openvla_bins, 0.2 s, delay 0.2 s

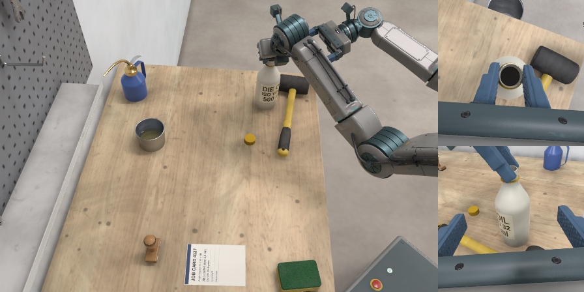R 262 -282 1232, -90 43 1, -35 -74 57, 110. L 154 -257 1200, -10 9 99, 98 -14 12, 27. Camera 1878, 1 -61 -79

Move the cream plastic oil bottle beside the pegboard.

128 128 128 128 128 128 254 121 119 101 129 124 124 0
